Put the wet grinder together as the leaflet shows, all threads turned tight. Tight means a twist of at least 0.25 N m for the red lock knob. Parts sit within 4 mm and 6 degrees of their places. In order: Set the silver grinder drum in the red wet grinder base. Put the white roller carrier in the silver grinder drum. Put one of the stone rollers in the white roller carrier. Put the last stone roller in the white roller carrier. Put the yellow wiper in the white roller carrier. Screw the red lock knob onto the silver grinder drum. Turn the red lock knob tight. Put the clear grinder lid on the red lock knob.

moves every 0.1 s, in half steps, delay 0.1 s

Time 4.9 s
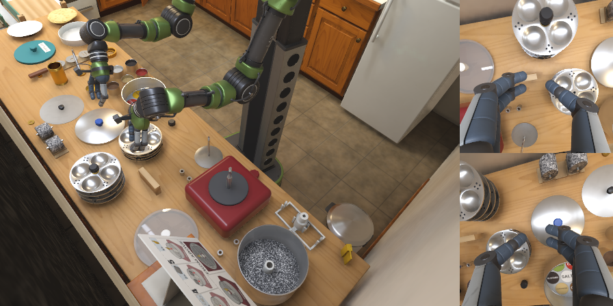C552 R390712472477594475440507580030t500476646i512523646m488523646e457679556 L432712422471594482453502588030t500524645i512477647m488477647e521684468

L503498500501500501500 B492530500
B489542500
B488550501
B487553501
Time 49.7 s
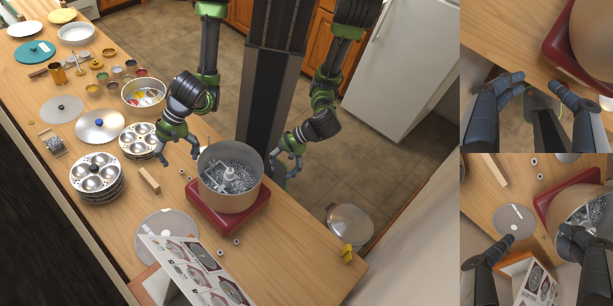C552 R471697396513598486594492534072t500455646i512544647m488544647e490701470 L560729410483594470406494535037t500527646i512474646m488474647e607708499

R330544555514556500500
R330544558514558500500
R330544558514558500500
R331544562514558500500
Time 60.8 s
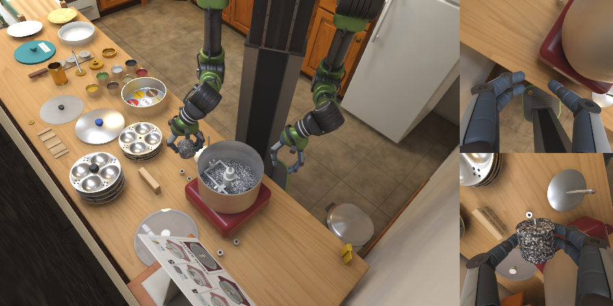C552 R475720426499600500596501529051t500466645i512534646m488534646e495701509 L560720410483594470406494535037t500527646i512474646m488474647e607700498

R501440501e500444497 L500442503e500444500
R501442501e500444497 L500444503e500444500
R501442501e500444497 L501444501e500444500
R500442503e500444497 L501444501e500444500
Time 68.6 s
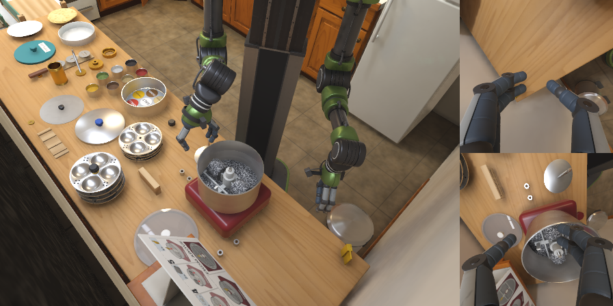C552 R484694411502600499586499551065t500458645i512541646m488541646e496678497 L591730376489589455512546588031t500525646i512476646m488477646e602678473

R358600532504552504500 L589510417508626440500
R366614532503550503500 L585506418508626440500
R373620530501548504500 L580506424508626443500
R382620530500544503500 L565512433508622446500
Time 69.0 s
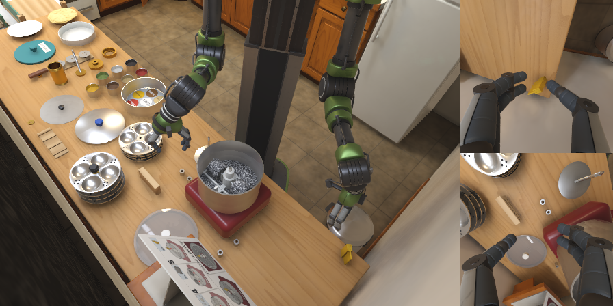C552 R462709415501600501597499524065t500458645i512541646m488541646e494678500 L604733363490593466576529558032t500525646i512476646m488477646e601675460

R394612528499538504500 L553516443509612450500
R417590522497530503500 L535518458506588459500
R442566516497520503500 L522514471504564470500
R468538510499512501500 L510508484501538482500
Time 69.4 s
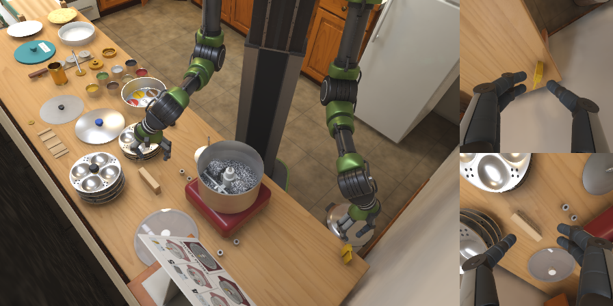C552 R446726419501600501600499504065t500458645i512541646m488541646e492678501 L612736354497597475600505506032t500525646i512476646m488477646e601674454

L504504493
R494506503
hold
hold
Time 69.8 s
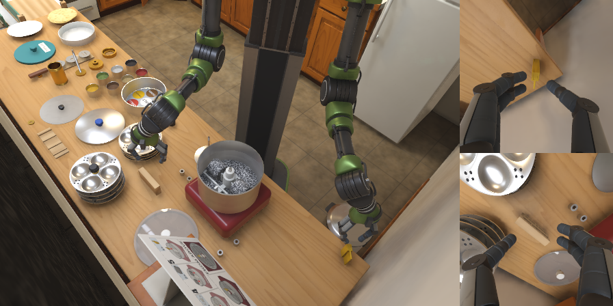C552 R443730420500600500600500501065t500458645i512541646m488541646e492678500 L613737353499597476600499494032t500525646i512476646m488477646e601673453

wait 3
L499498501
hold
hold
L499516499500500503500
L497534494
L497556489
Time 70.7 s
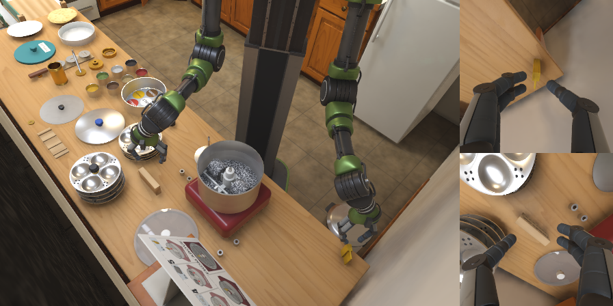C552 R443730420500600500600500501065t500458645i512541646m488541646e492678500 L613738352499597475600500494032t500525646i512476646m488477646e601673453

L497566486
L497562486
L498550490
L500530494
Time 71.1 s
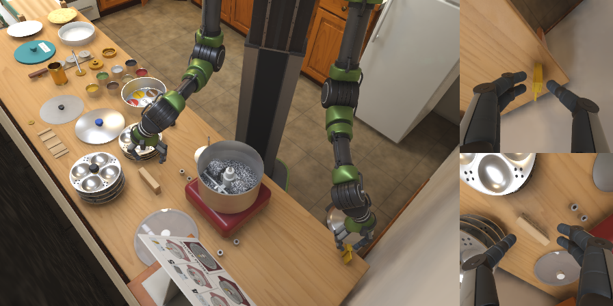C552 R443730420500600500600500501065t500458645i512541646m488541646e492678500 L612748350498597476600500494032t500525646i512476646m488477646e601672449

hold
hold
L500500503
hold
hold
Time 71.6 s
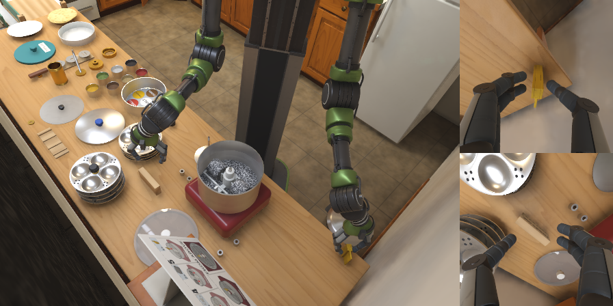C552 R443730420500600500600500501065t500458645i512541646m488541646e492678500 L612751349498597475600500494032t500525646i512476646m488477646e600671447

Lt500494500i500504500m500505500
hold
Lt500494500i500504500
Lt500494500i500504500m500505500
Lt500494500i500504500m500505500
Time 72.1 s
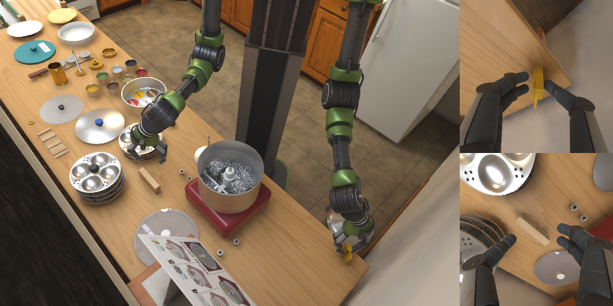C552 R443730420500600500600500501065t500458645i512541646m488541646e492678500 L612751349498597475600500494021t500519646i512480646m488481646e600671447

Lt500494500i500504500m500505500
Lt500494500i500504500m500505500
Lt500498499i500499500m500501500
Lt500494497i500503499m500504498
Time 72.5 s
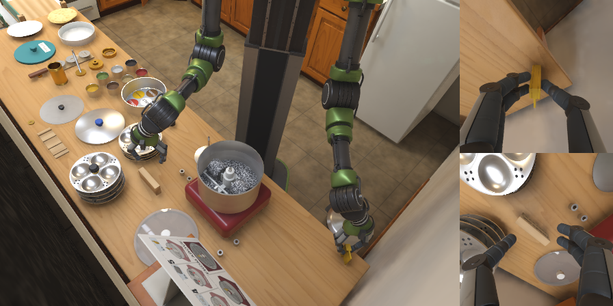C552 R443730420500600500600500501065t500458645i512541646m488541646e492678500 L612751349498597475600500494013t500514647i512483647m488485647e600671447

Lt500490495i500507497m500508497
Lt500487494i500511496m500511496
hold
L500492503
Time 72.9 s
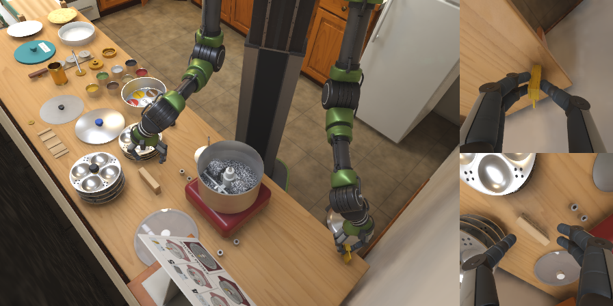C552 R443730420500600500600500501065t500458645i512541646m488541646e492678500 L612751349498597476600500494011t500513645i512483646m488485647e600671447

L501478501
L501454501m500511496
L501422501
L497394503
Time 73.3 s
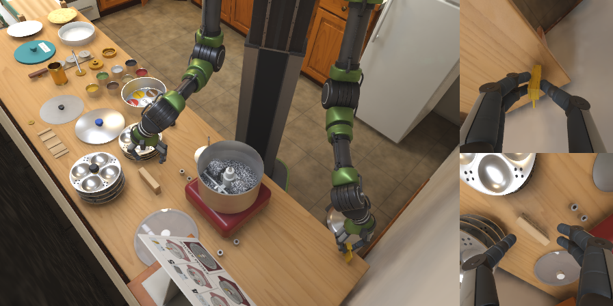C552 R443730420500600500600500501065t500458645i512541646m488541646e492678500 L612747349498597475600500494011t500512645i512483646m488485647e600671448

L494372503
L472366509500502500500
L441370518501506501500
L404382527501512501500
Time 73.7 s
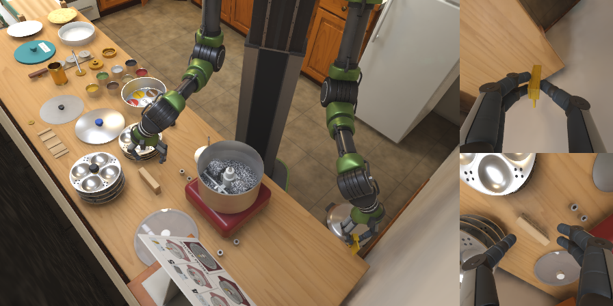C552 R443730420500600500600500501065t500458645i512541646m488541646e492678500 L610728350498597475600500494011t500512645i512483646m488485647e600673451

L377396534503516503500
L361410540503522503500
L351420545503526503500
L345426548501528501500
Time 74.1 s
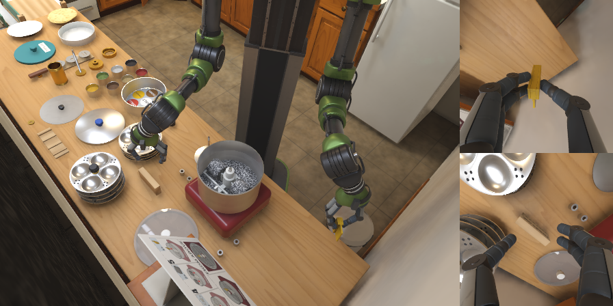C552 R443730420500600500600500501065t500458645i512541646m488541646e492678500 L592711355495597476599501485011t500512645i512483646m488485647e596673453

L345428550503530500500
L344430552501530501500
L344432555501532501500
L345434556500532500500
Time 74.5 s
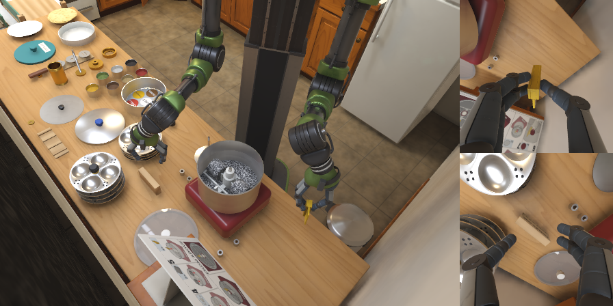C552 R443730420500600500600500501065t500458645i512541646m488541646e492678500 L567700362492597478595501469011t500512645i512483646m488485647e590673454

L345434559500534500500t500489496
L345438562500534500500
L345442564499534501500
L345450567499536501500
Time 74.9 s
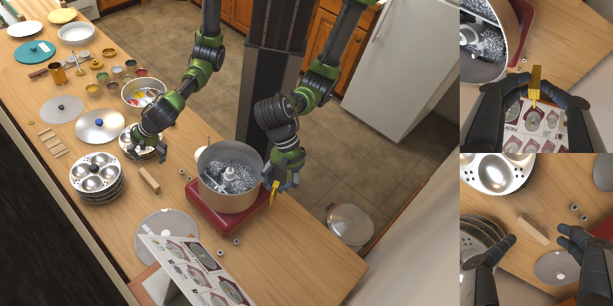C552 R443730420500600500600500501065t500458645i512541646m488541646e492678500 L542690371488597480588501453011t500513645i512484646m488485647e582671454

L344458572497536503500
L351474570497536503500
L364494568497534503500
L390522555499528501500
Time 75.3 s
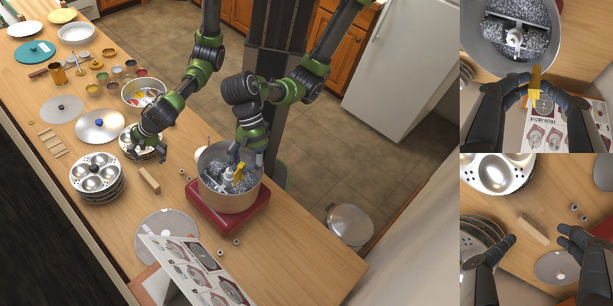C552 R443730420500600500600500501065t500458645i512541646m488541646e492678500 L518684382484597481577500437011t500513645i512484646m488485647e572669455

L426552539501520501500
L456576522501512501500
L479592507
L490590502
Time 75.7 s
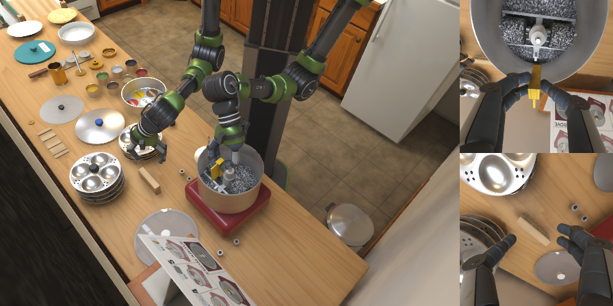C552 R443730420500600500600500501065t500458645i512541646m488541646e492678500 L505692387482597483570500429011t500513645i512484646m488485647e568668457

L496576499
L499554499
hold
L501512501
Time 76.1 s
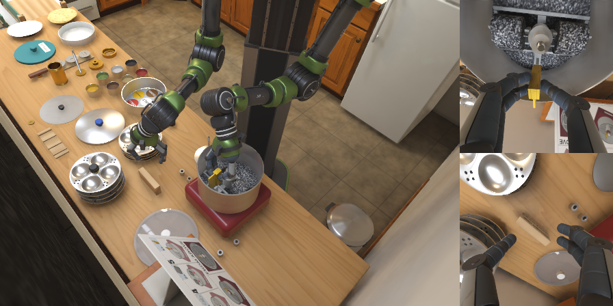C552 R443730420500600500600500501065t500458645i512541646m488541646e492678500 L504704387482597483570501428011t500513645i512484646m488485647e570669459

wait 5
L504498501
hold
hold
L504502499500506503500
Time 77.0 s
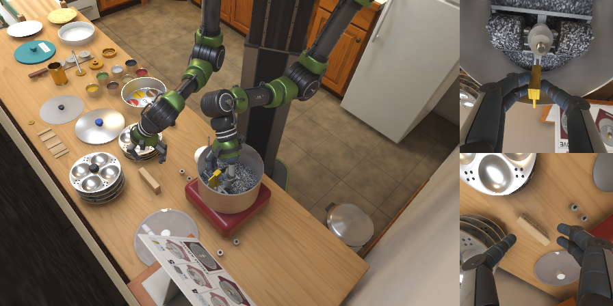C552 R443730420500600500600500501065t500458645i512541646m488541646e492678500 L504705387482597483570501428011t500513645i512484646m488485647e570669459

L504506496503510506500
L503512494504514507500
L501514493504512507500
L503516494t500490496m500512495
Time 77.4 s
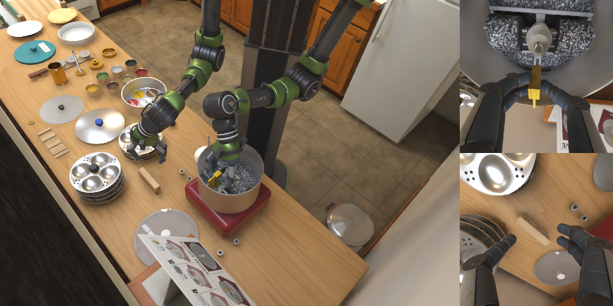C552 R443730420500600500600500501065t500458645i512541646m488541646e492678500 L504706386479597485566503425011t500513645i512484646m488485647e571670459

L503516497
L501520501
L503524503500502500500
L503530503
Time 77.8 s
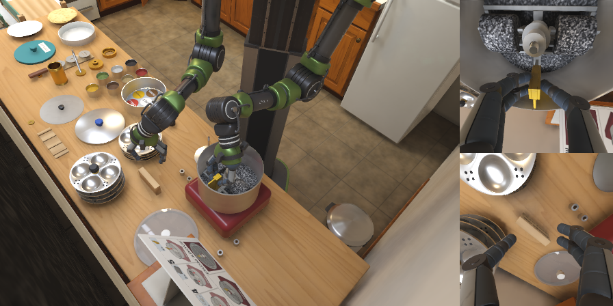C552 R443730420500600500600500501065t500458645i512541646m488541646e492678500 L504709385477596487564505423011t500513645i512484646m488486646e572670459

L503538503
L501536501
L503532503
L503522503
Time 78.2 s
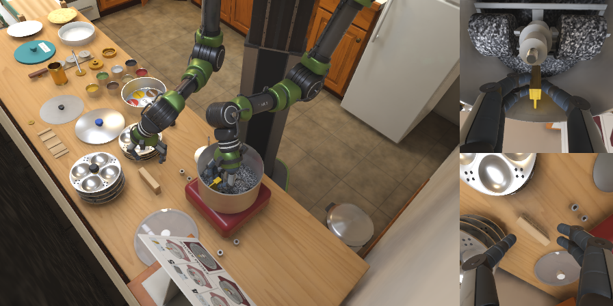C552 R443730420500600500600500501065t500458645i512541646m488541646e492678500 L504714386477596487563505423011t500513645i512484646m488486646e573670460

R503498503
hold
hold
hold
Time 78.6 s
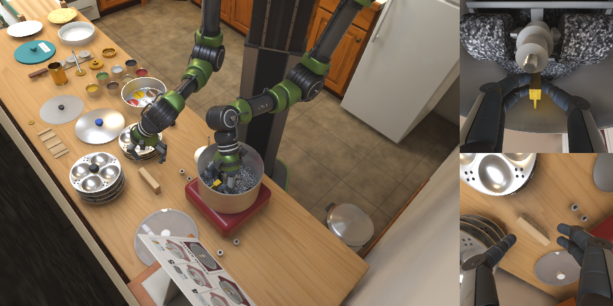C552 R443730420500600500600500501065t500458645i512541646m488541646e492678500 L504717386477596487563505423011t500513645i512484646m488486646e573671460

Lt500494498i500505499m500505498
Lt500501500i500501500m500501500
Lt500502500i500499500m500499500
Lt500503500i500497500m500497500
Lt500503500i500496500m500496500
Lt500507500i500494500m500494500
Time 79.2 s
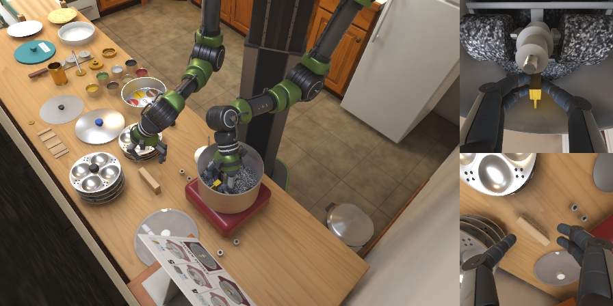C552 R443730420500600500600500501065t500458645i512541646m488541646e492678500 L504717386477596487563505423016t500516646i512483646m488484646e573671460

Li500496500m500495500
Li500499500
hold
hold
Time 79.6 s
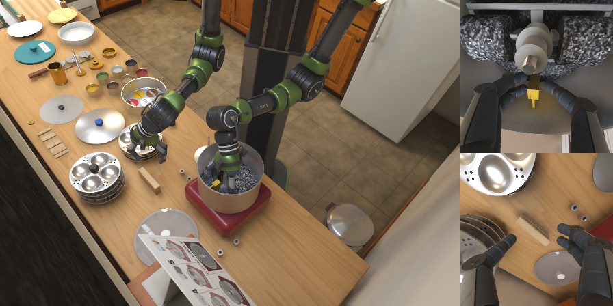C552 R443730420500600500600500501065t500458645i512541646m488541646e492678500 L504717386477596487563505423027t500523646i512478646m488478646e573671460

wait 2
R495498514499510501500t500505500i500495500m500495500 L503484500
R485498533496522504500 L503466500i500499501
R467498568492548509500t500505500i500495500m500495500 L501434501
R453500603487570513500t500504500i500495500m500495500 L503406503
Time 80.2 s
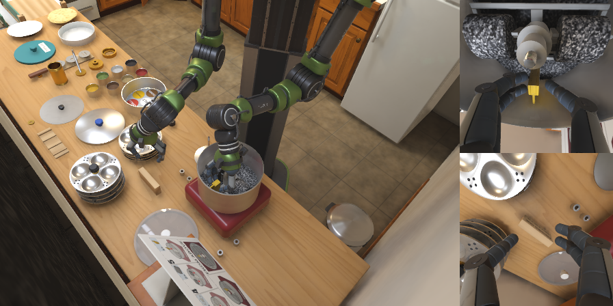C552 R441730422499600499600501494058t500462645i512537646m488537646e492678501 L504714385477596487563505423028t500523646i512478647m488478646e573670460

R438500632482594516500t500508499i500494500m500494500 L504382501499498501500
R431500651476610519500t500502500i500497500m500498500 L511372497497494500500
R427498658472622517500t500509498i500493499m500493499 L535378478494484500500
R429498659468626516500t500498501i500501500m500501500 L563392458492474500500
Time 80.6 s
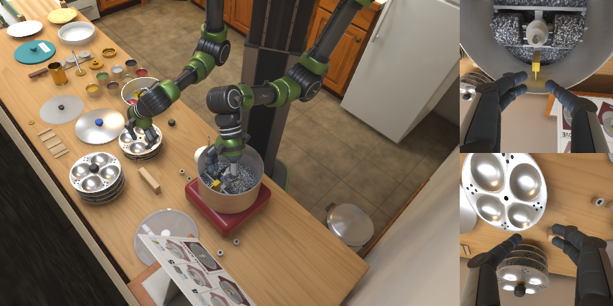C552 R431730442489599492584505446048t500468645i512533647m488533646e496678510 L504697385477596486565505424028t500523646i512477647m488478646e571669458

R436498649466624515500i500501500 L594414438490464502500
R444498635466614512500m500503501 L613432423490460502500
R459496605473592510500t500498500 L619448420492458503500
R473498577480566506500 L613460423492462503500
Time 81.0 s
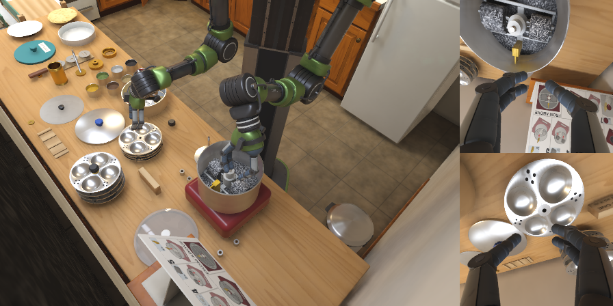C552 R421730465475596485534494406049t500466646i512532646m488533647e503677516 L518683375479595477578502437028t500523646i512477647m488478646e571668454

R485498544490540504500 L591472441493470502500
L566482458496478501500
L538490478
L520494491
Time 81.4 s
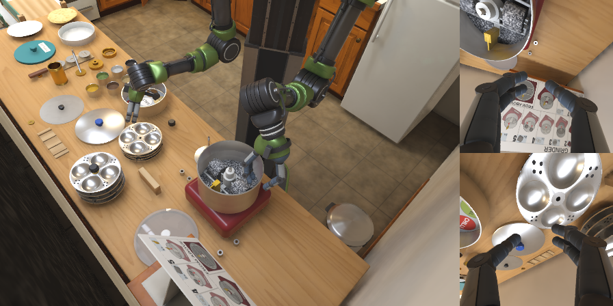C552 R418730472469594486512489401050t500466645i512532646m488533647e505677516 L532679365482594471587501450028t500523646i512477647m488478646e575668449

R501498504500500500500
hold
hold
hold
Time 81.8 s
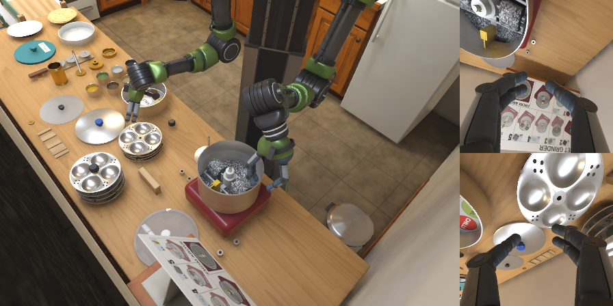C552 R418730472469594486512489401050t500466645i512532646m488533647e505677516 L533678365482594471588501452028t500523646i512477647m488478646e575667449

hold
hold
R503500500
hold
hold
R503498500
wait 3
B499501501
B494506509
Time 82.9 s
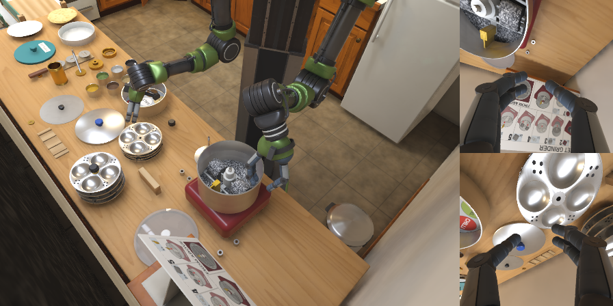C552 R418730472469594486512489401050t500466645i512532646m488533647e505677516 L533678365483594471588501452028t500523646i512477647m488478646e575667449

B483515523
L510496504499500501500 B471524538
B462532550
L519494512 B458536557
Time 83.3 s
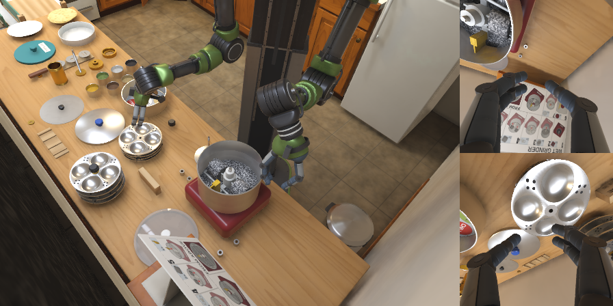C552 R426731467470594484518489402050t500466645i512532646m488533647e513677518 L548679368485594470590501457028t500523646i512477647m488478646e586668456

B457537557
B461533552
B468527543
B479517530
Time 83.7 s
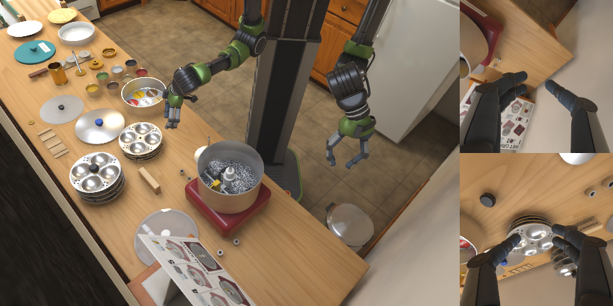C552 R458729464472594479534489407050t500466645i512532646m488533647e531677526 L595678386489594467596502473028t500523646i512477647m488478646e614668477

B491508513
B496506502
B493515499
B486528500
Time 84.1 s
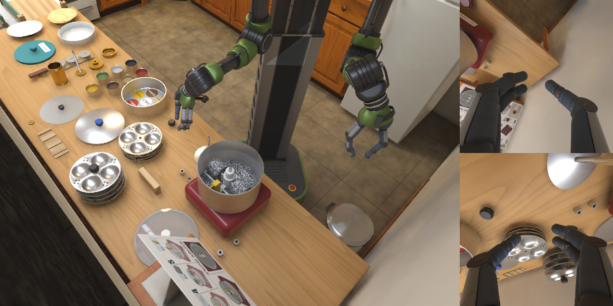C552 R465730463474594477539489409050t500466645i512532646m488533647e537677529 L606678393491594466598501478028t500523646i512477647m488478646e623667485

B480540500
B475549500
B472554499
B471556499
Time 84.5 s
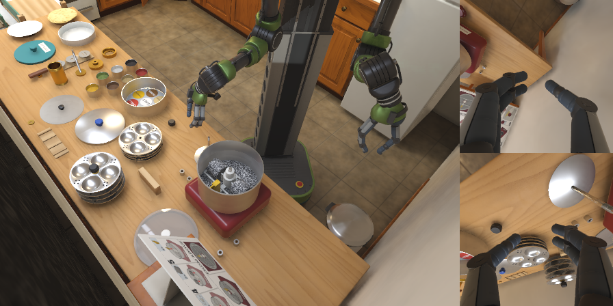C552 R480730471474594478539489409050t500466645i512532646m488533647e553677539 L621679401492594467598501478028t500523646i512477647m488478646e639668495

B473554500
B476548500
B479540499
B484531499
